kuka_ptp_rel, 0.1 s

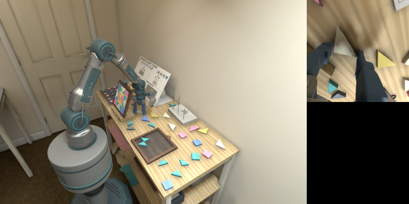R joints 10 30 118 -11 30 163, 504 -110 17, 3 -10 -99, 28 -95 11, 65. Torso joints 142. Base. Camera -342 -813 840, 68 49 -55, 58 -82 -1

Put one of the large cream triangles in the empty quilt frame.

GRIP(54.5)
